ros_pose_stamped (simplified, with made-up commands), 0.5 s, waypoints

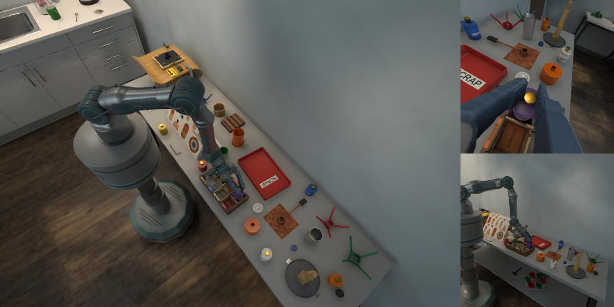R 182 -613 961, -15 -78 -61, -98 18 0, 19. Base. Camera -246 -814 2090, 45 28 -85, 55 -84 2
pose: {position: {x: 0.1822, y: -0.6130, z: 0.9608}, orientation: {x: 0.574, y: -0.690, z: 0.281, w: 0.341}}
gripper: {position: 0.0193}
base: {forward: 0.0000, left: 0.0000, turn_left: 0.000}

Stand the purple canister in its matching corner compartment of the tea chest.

pose: {position: {x: 0.1819, y: -0.6118, z: 0.9164}, orientation: {x: 0.575, y: -0.689, z: 0.281, w: 0.340}}
gripper: {position: 0.0000}
